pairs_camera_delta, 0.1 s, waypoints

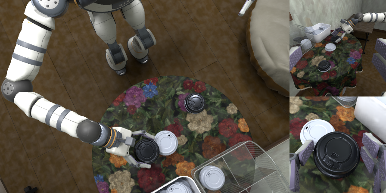R 9 188 881, 76 37 53, -23 92 -30, 85. L 206 -256 711, -48 88 6, -86 -48 15, 120. Camera 1663, -1 -19 -98

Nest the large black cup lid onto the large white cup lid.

R: position x=+4 y=-3 z=+2 rotation rx=+0.0 ry=-0.1 rz=-0.9 grip=-1 | L: position x=+0 y=+0 z=+0
